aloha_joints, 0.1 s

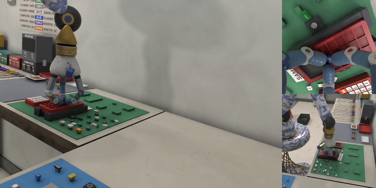R joints -5 27 -33 120 23 39 -158, 417 -153 886, 0 0 -100, -41 91 0, 10, tips 0 -13 132, 11 6 132, -12 6 132. Torso joints 520. Base. Camera -83 -678 1122, 86 45 -24, 49 -86 13
[-0.088, 0.468, -0.582, 2.097, 0.404, 0.684, -2.760, 0.07, 0.000, -0.013, 0.132, 0.011, 0.006, 0.132, -0.012, 0.006, 0.132, 0.520, 0.000, 0.000, 0.000]

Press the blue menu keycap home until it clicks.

[-0.093, 0.459, -0.586, 2.100, 0.397, 0.688, -2.754, 0.00, 0.000, -0.005, 0.127, 0.000, 0.000, 0.124, -0.001, 0.000, 0.124, 0.520, 0.000, 0.000, 0.000]
